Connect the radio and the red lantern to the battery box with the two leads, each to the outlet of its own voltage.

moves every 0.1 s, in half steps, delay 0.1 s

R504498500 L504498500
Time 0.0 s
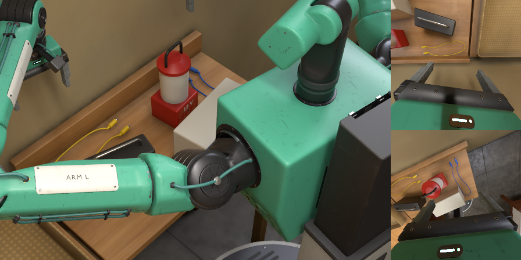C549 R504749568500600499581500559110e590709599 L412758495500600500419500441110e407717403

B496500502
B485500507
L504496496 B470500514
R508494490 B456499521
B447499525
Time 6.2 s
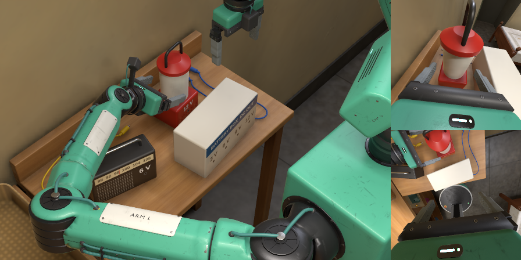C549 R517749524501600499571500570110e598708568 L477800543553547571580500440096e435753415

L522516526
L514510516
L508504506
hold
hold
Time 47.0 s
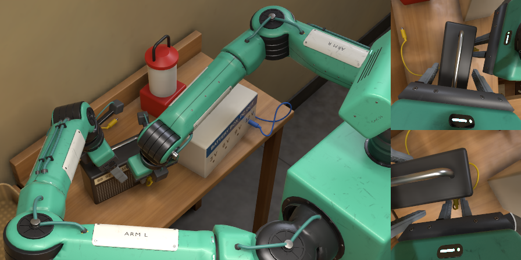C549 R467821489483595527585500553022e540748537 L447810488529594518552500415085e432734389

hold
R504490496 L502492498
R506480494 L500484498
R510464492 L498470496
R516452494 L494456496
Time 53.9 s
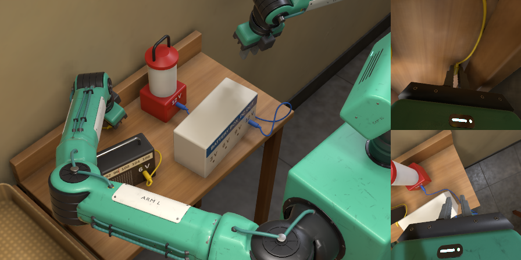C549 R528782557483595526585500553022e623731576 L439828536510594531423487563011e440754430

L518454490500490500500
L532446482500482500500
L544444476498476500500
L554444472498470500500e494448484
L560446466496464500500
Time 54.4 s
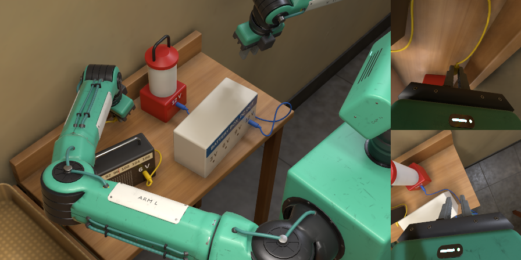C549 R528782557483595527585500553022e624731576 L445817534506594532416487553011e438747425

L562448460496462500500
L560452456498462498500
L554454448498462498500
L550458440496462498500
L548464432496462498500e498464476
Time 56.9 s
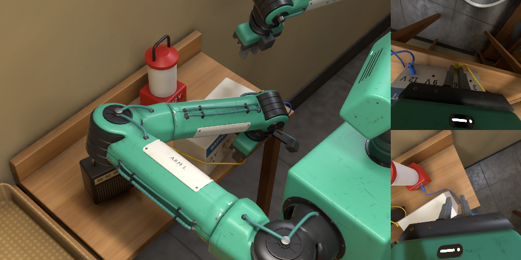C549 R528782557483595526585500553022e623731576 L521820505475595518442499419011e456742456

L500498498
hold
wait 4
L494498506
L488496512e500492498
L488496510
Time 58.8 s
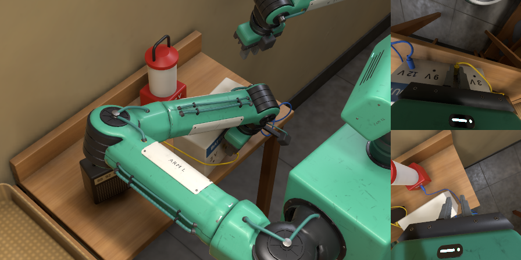C549 R528782557483595527585500553022e623732576 L516820509476596516441499419011e455741453

L488498508
hold
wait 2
L492498506
L496498502
L500498500
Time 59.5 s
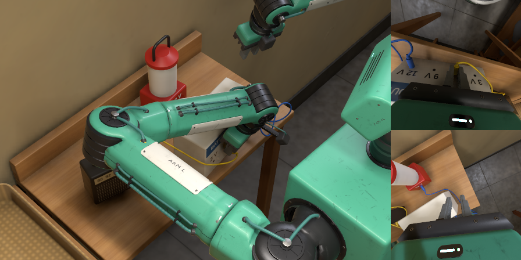C549 R528782557483595526585500553022e623732576 L516820509476596517441499419011e454741453

L502498498
hold
hold
hold
L500498498502500500511
L500498500
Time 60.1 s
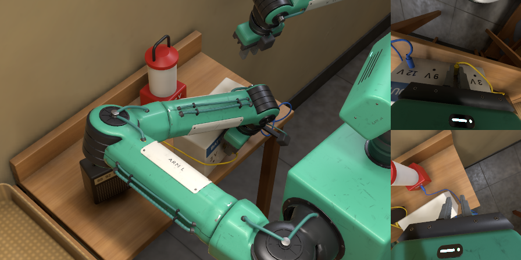C549 R528782557483595526585500553022e623731576 L516820509475595517442499419011e455741454

hold
hold
hold
hold
L502492496
L504484494
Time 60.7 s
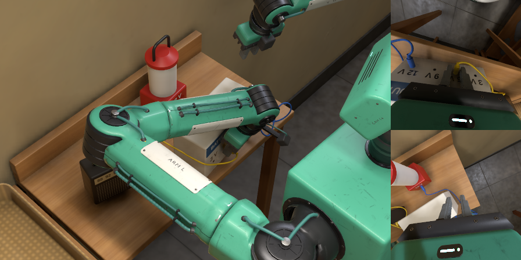C549 R528782557483595526585500553022e623731576 L516819509475595518442500419022e455741454

L506472492
L510460488
L518448480e504464500
L524440472
L530434462
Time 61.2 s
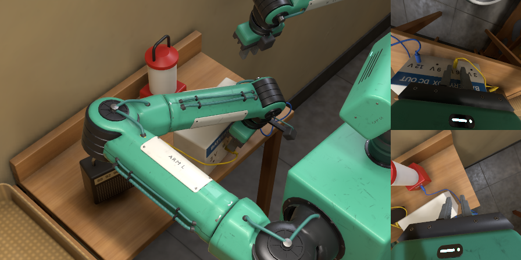C549 R528782557483595526585500553022e623731576 L519810506475595518442500419022e455736453

L532436456500500500538
L530444458
L526454462
L518466472
L512480480
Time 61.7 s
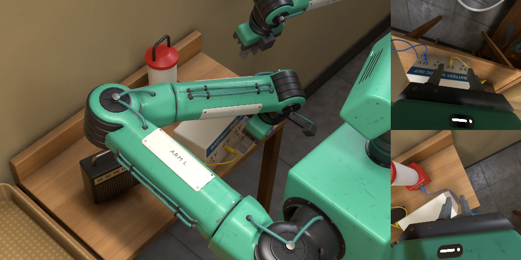C549 R528782557483595526585500553022e623731576 L527795496475595519442501419060e457726453

hold
L502496496
L500498498
hold
hold
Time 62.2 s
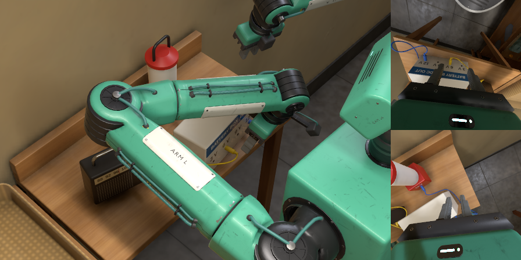C549 R528782557483595526585500553022e623731576 L528794495475595518442500419060e457725454

hold
hold
hold
hold
hold
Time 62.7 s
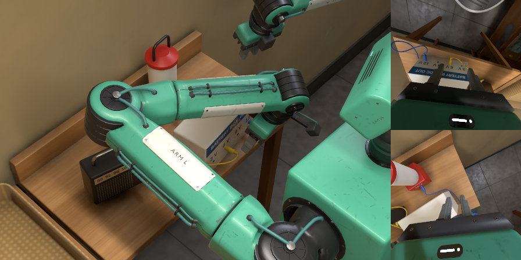C549 R528782557483595526585500553022e623731576 L528794495475595518442500419060e457725454

done
